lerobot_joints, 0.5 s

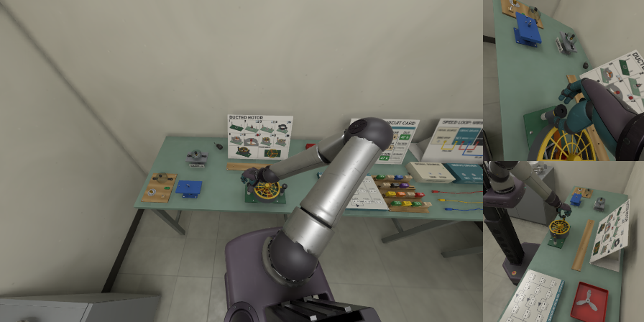R joints 49 60 43 125 11 -15 -77, 449 24 119, 0 0 -100, 82 57 0, 36, tips 15 21 124, 24 72 125, 6 72 126, -10 41 66, -22 39 59. Torso joints 838. Base. Head -10 52. Camera 16 140 896, 61 -11 -79, -17 -99 0
{"j1.pos": 49.4, "j2.pos": 59.8, "j3.pos": 42.8, "j4.pos": 124.7, "j5.pos": 11.4, "j6.pos": -14.8, "j7.pos": -76.6, "grip.pos": 38, "thumb_x.pos": 14.9, "thumb_y.pos": 20.7, "thumb_z.pos": 124.0, "index_x.pos": 23.7, "index_y.pos": 72.0, "index_z.pos": 125.5, "middle_x.pos": 5.9, "middle_y.pos": 72.2, "middle_z.pos": 125.8, "ring_x.pos": -9.8, "ring_y.pos": 40.7, "ring_z.pos": 65.5, "little_x.pos": -21.5, "little_y.pos": 39.4, "little_z.pos": 59.4, "t1.pos": 837.5, "forward.pos": 0.0, "left.pos": 0.0, "turn_left.pos": 0.0, "pan.pos": -9.9, "tilt.pos": 52.0}

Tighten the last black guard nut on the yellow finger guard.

{"j1.pos": 44.6, "j2.pos": 68.0, "j3.pos": 46.4, "j4.pos": 97.9, "j5.pos": -16.8, "j6.pos": 49.4, "j7.pos": -111.3, "grip.pos": 36, "thumb_x.pos": 15.1, "thumb_y.pos": 22.5, "thumb_z.pos": 125.0, "index_x.pos": 23.7, "index_y.pos": 72.4, "index_z.pos": 125.3, "middle_x.pos": 5.9, "middle_y.pos": 72.6, "middle_z.pos": 125.6, "ring_x.pos": -9.8, "ring_y.pos": 40.7, "ring_z.pos": 65.7, "little_x.pos": -20.8, "little_y.pos": 39.4, "little_z.pos": 58.7, "t1.pos": 838.8, "forward.pos": 0.0, "left.pos": 0.0, "turn_left.pos": 0.0, "pan.pos": -9.8, "tilt.pos": 51.8}
